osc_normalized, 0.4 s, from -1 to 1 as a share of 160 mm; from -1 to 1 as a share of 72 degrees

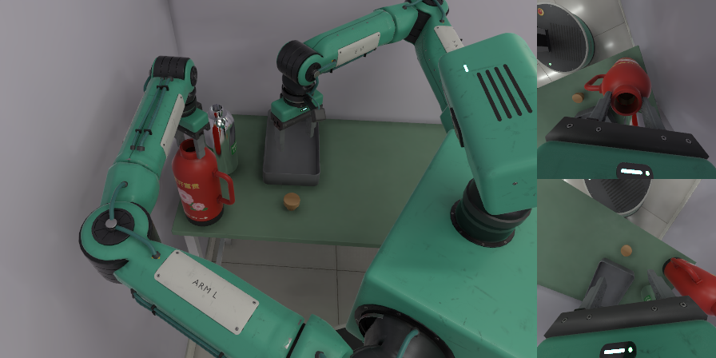R 460 -198 277, 0 0 -100, 36 93 0, 76. L 660 -46 260, 0 -1 -100, 100 -3 0, 53. Base. Camera 113 408 957, 37 -53 -77, -82 -57 -1

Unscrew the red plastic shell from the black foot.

[0.000, 0.000, 0.000, 0.000, 0.000, 0.000, -0.38, -0.001, -0.001, 0.004, -0.001, 0.005, 0.663, 0.27, 0.000, 0.000, 0.000]
